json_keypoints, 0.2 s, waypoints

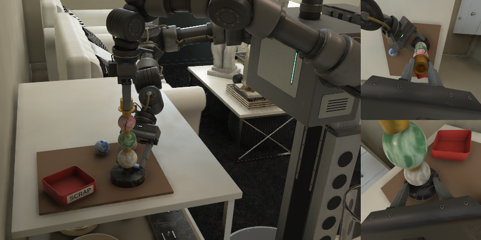R 593 -8 851, 49 60 -63, 78 -63 0, 62. L 607 10 1050, 0 0 -100, 20 98 0, 32. Base. Camera 852 989 1483, -34 -83 -43, -93 36 4
{"right": {"points": [534.5, -80.0, 926.5, 561.1, 18.0, 850.6, 624.8, -33.5, 850.7]}, "left": {"points": [606.9, 9.8, 1169.5, 612.6, 35.5, 1049.6, 602.0, -15.8, 1049.5]}, "base": [0.0, 0.0, 0.000]}

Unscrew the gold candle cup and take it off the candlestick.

{"right": {"points": [535.2, -79.4, 924.3, 559.8, 17.8, 846.7, 624.0, -32.9, 846.6]}, "left": {"points": [608.8, 9.1, 1169.5, 620.1, 39.4, 1049.6, 598.2, -21.2, 1049.5]}, "base": [-0.1, 0.0, 0.000]}
